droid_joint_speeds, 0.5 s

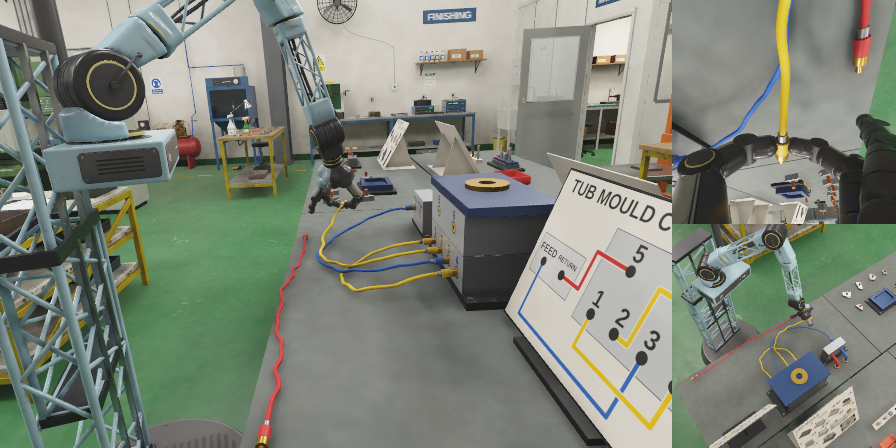R joints -31 51 -12 116 -68 -24 -44, 651 302 93, 24 36 -90, -78 63 5, 10, tips 0 -20 156, 30 101 173, 0 14 159, -30 103 173. Torso joints 701. Camera 259 -1000 457, 26 92 -30, 96 -29 -5

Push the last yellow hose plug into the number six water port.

[0.11, -0.09, -0.21, 0.27, 0.35, -0.12, -0.08, 1.00, 0.000, 0.015, -0.010, 0.000, -0.007, 0.004, 0.000, -0.020, -0.018, 0.000, 0.002, -0.003, 0.000]
